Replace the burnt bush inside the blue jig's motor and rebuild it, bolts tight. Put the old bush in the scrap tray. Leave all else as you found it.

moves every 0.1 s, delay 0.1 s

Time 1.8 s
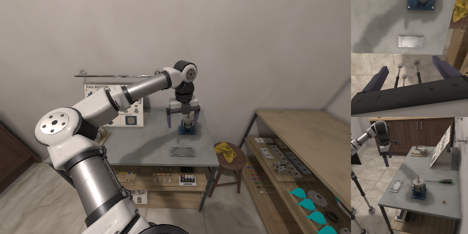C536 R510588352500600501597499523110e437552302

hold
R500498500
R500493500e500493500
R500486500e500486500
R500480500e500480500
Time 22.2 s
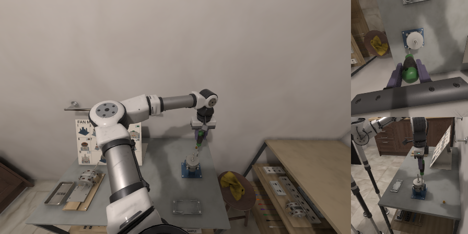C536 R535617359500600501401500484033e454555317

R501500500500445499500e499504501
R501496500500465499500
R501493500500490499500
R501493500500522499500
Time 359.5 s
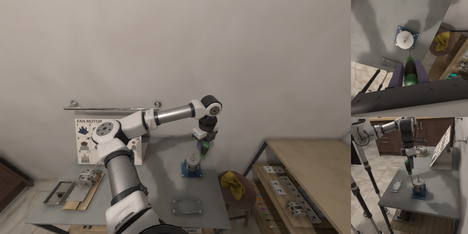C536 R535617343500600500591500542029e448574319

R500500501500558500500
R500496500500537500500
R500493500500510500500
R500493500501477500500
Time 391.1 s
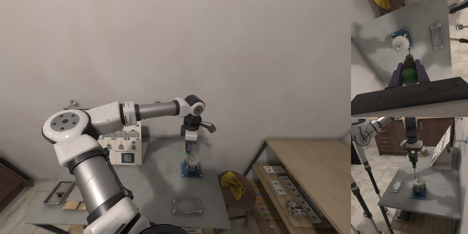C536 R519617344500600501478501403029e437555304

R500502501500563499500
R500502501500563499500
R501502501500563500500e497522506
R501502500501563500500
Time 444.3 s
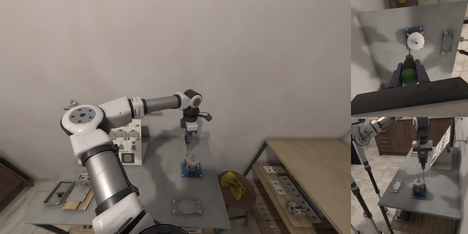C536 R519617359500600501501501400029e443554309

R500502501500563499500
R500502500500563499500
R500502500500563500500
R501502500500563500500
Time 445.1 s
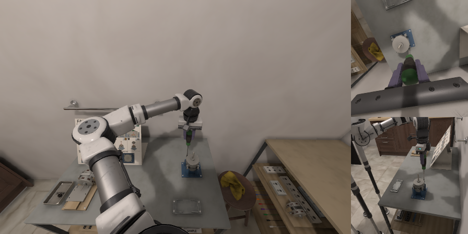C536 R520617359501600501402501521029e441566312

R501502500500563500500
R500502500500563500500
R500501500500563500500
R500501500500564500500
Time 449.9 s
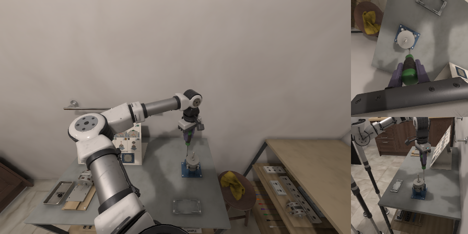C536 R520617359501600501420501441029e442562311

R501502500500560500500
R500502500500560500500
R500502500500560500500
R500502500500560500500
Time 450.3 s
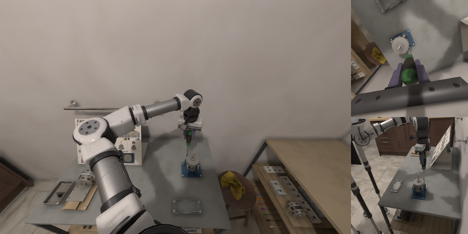C536 R520617359500600501405500532029e441567313

R501502500500560500500e501515504
R500502500500559500500
R500502500500559500500
R500502500500560500500
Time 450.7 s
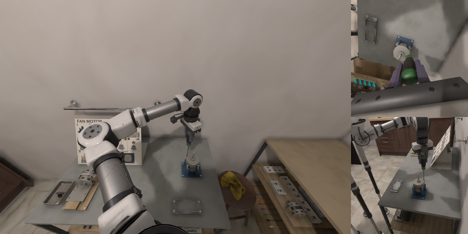C536 R520617359501600501461500592029e441572314

R500502500500560500500
R500502500500560500500e499498499
R500502500500560500500e500494499
R500502500500556500500
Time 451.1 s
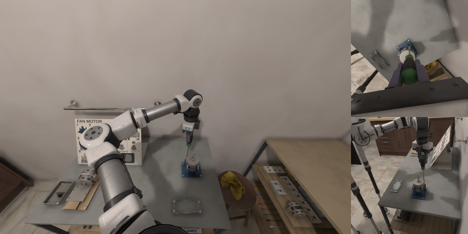C536 R520618359501600500544499590029e441574314

R500502500500537500500
hold
hold
R500502500500502500500
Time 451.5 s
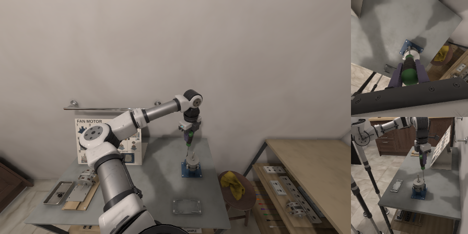C536 R520618359501600500576499564029e441574314

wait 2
R500502500500521500500
R499502500500540500500
R499502500500550500500e498503499
R499502500500551500500e498491497
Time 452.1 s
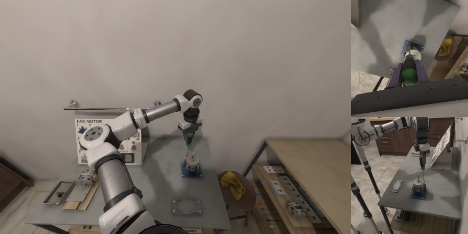C536 R520618359501600500591499542029e441575314

R500502500501551500500
R500502500501548501500
R500502500500532501500
hold
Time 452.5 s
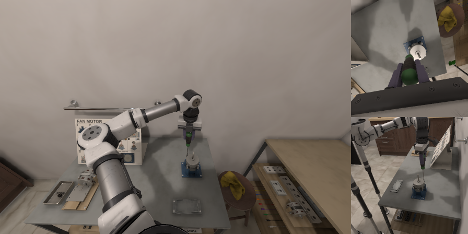C536 R519618359501600501597499476029e441573314

R500502500500505500500
hold
hold
R501498499500501501500
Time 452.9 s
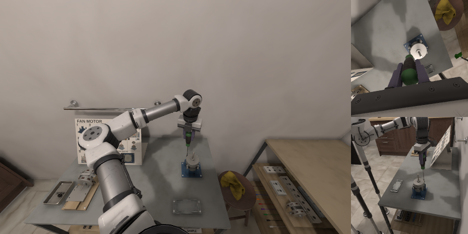C536 R519618359501600501594499466029e441574314

R501492499500496501500
R503484502500476500500
R507479505500454500500
R520487508500442500500
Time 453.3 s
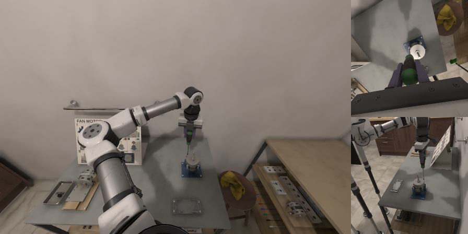C536 R520613359501600501599499489029e442571314

R533497508500440500500
R535501500500440500500
R527502490500440500500
R514504490500440500500
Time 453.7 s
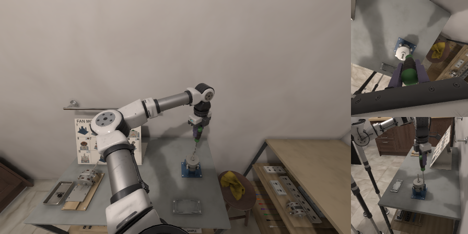C536 R533612360500600500573500568029e451564318

R504508496500440500500
R500510500500440500500
R500510500500444500500
R500509500500464500500
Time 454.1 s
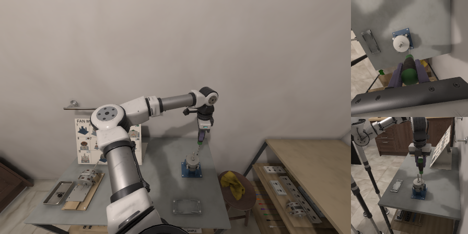C536 R535615358500600500496500600029e453559318

R500508500
R500505500
hold
R500502500500500500500
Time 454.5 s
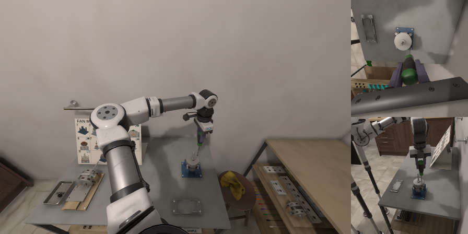C536 R535617358500600500474500597029e453558318

hold
R499502500500503500500
R499502500500519500500
R500502500500534500500
R500502501500528500500
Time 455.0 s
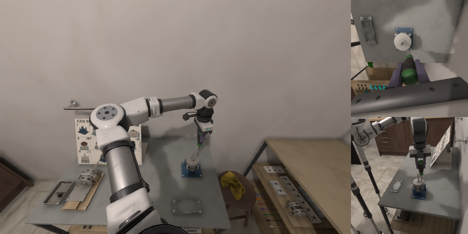C536 R535617358501600501484499599029e453558318

hold
R500502500
hold
R500501500500501500500
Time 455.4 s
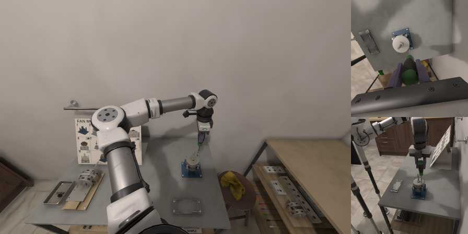C536 R535618358500600501506499600031e453560318

R500495500500490500500
R498488501500480500500
R488481507500495500500
R476480512500518500500
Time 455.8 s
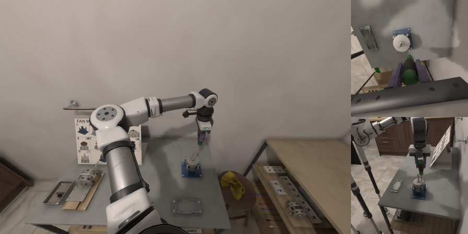C536 R535615358500600501492499600031e453558317

R462488510500530500500
R453497504500533500500
R452506498499533500500
R456515496497533499500
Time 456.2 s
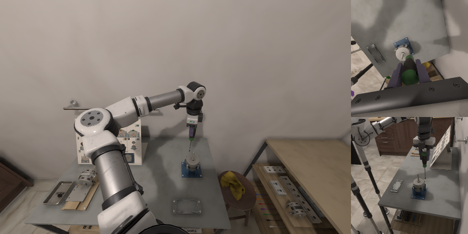C536 R520610362501600501526499597031e444560312

R463527501494533499500
R470537508491533498500
R474541511489533497500
R477540512489533495500
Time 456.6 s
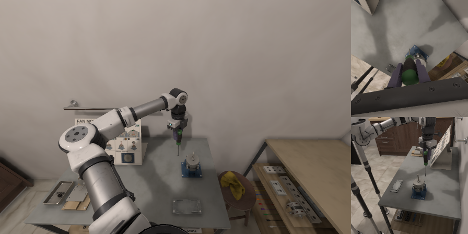C536 R504621363501600492568505573031e435570308

R480536512489533493500
R484533512490533492500
R489528509493532492500e508507507
R492522505496530492500e505500504
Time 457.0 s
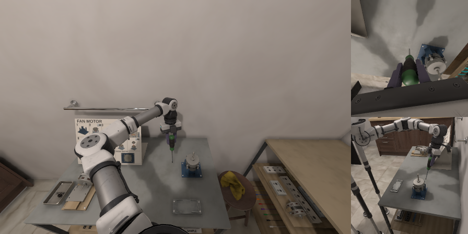C536 R495637368503597475594506533031e437582311

R495513502499519495500
R499507501
R500504500500501500500
hold
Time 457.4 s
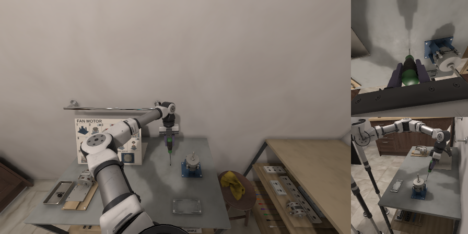C536 R493643369502596471600500505031e438583313

hold
R499509519504500500508
R498518537509500500500
R498525543511500501508
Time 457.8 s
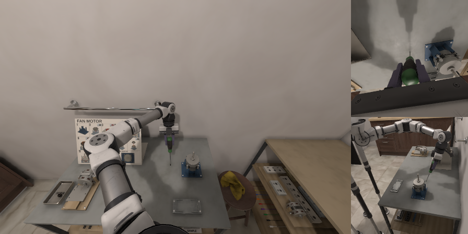C536 R493645374502597474600499505030e440583314

R498528540513500501508
R498529535513500501500
R498531531512499501500
R499532526511499501500
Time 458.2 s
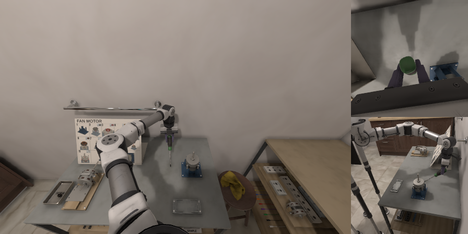C536 R492657390501599490600500505029e445588317

R499532522510500500500
R499531517
R499531513
R500530510
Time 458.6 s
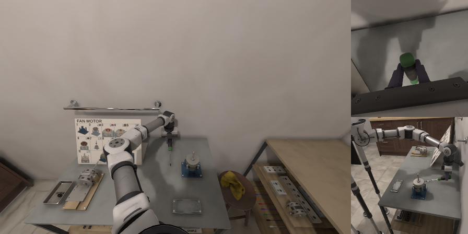C536 R492670398501600500600499505029e448595319

R500527507
R500517503
hold
hold
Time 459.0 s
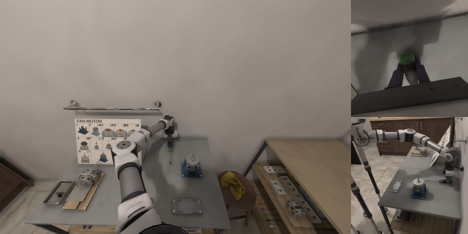C536 R492679400501600500600499505029e452600321

R499503500
R499503500500500501517
hold
hold
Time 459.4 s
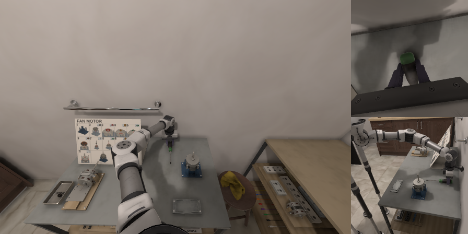C536 R492679401501600501600499505029e452600321

hold
hold
hold
R500496500
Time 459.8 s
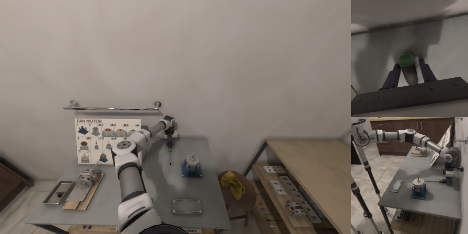C536 R492679400500600501600500505046e452600321

R500476498
R500455495
R499444489
R500446482
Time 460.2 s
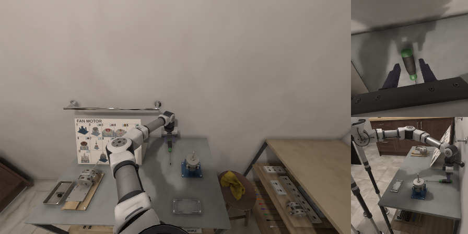C536 R492667399500600501600500505046e449595320

R500447477
R500447476
R500447476
R500447476
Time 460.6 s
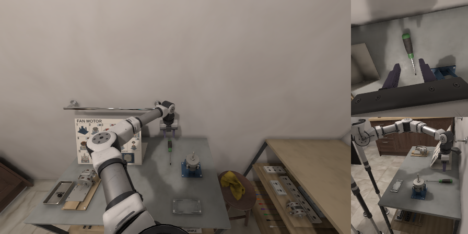C536 R492644390500600502600500505046e441583315

R500447476
R500447476e489476486
R500447475
R501447476
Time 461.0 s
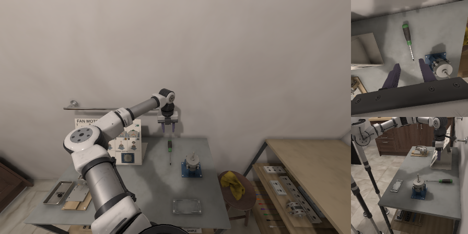C536 R491622380500600502600500505046e435572308

R501447476
R500451478
R500469485
hold
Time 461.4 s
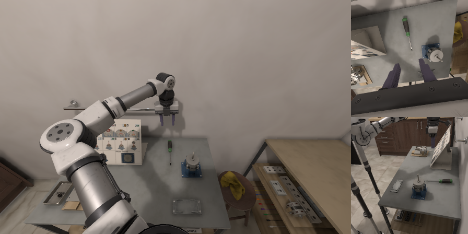C536 R491601370501600502600499505046e433561303

hold
hold
hold
R500499500
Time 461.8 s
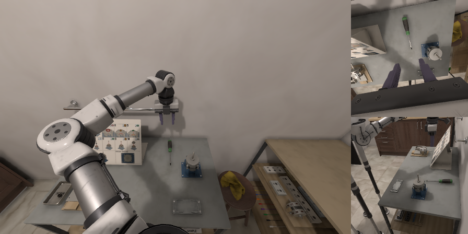C536 R491601370501600501600499505046e433560302

hold
hold
hold
hold
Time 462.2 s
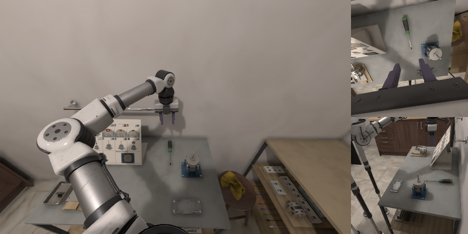C536 R491600370501600501600499505046e433560302

hold
hold
hold
hold
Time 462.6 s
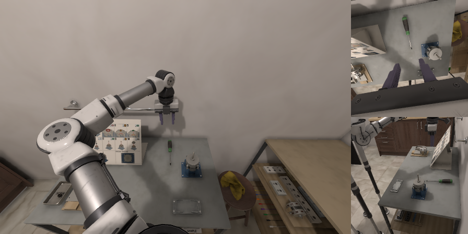C536 R491600370501600501600499505046e433560302

done
